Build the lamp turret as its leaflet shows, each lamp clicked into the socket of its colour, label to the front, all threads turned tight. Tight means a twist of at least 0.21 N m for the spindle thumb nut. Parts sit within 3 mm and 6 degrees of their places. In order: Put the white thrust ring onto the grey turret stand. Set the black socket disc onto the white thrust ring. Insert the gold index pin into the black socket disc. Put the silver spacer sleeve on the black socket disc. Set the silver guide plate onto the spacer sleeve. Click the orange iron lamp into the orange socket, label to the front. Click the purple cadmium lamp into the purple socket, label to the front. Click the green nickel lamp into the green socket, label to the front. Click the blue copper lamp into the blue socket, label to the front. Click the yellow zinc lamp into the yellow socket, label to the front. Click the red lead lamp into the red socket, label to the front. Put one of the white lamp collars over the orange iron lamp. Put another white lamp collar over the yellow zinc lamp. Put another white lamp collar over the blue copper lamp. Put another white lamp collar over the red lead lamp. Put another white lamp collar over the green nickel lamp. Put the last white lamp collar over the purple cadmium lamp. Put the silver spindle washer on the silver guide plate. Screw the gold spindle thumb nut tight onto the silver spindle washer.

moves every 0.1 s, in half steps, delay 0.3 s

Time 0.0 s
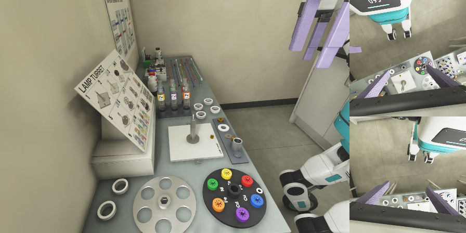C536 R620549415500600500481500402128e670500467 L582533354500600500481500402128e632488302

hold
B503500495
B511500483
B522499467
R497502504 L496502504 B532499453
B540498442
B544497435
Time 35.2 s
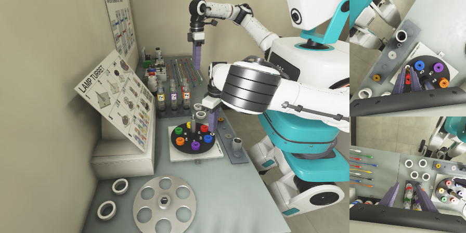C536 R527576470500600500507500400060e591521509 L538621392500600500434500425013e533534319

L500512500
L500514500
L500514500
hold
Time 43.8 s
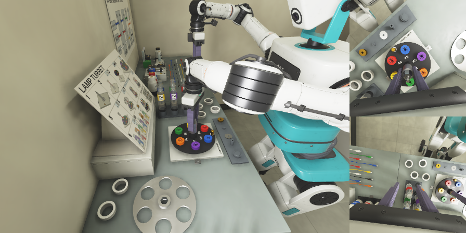C536 R527576470500600500507500400060e591521509 L516614390500600500456500410045e534533318

L500468500
L500442500
L500418500
L493412486500496500512
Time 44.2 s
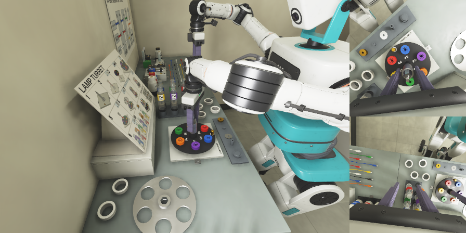C536 R527576470500600500507500400060e591521509 L516611390500600500456500410050e534532318

L485424461499490498500
L474454435499486498500e518478451
L465490417500484500500
L461516408500482500500
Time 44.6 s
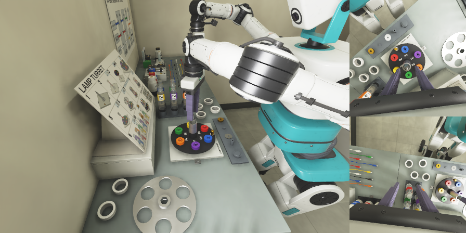C536 R527576470500600500507500400060e591521509 L514594386500600500460500408050e537525314

L460530406499482498500
L463536409497482499500
L464540411498482501500e516520443
L462542411500482500500e518520446
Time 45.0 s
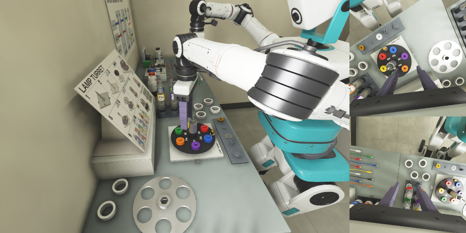C536 R527576470500600500507500400060e591521509 L506595367500600501472501404062e540527300

L462544411500482500500
L464548415498482501500
L464550415498482501500
L465552417500482500500
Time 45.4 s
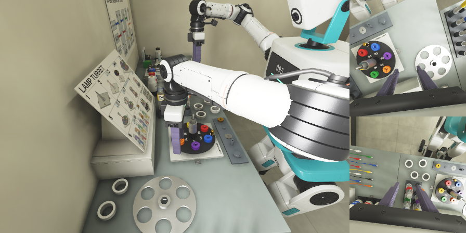C536 R527576470500600500507500400060e591521509 L498604347501600501486501401062e543532288

L465552417500484500500
L470550426498486501500
L476544443498486501500e508516485
L483532462498490501500
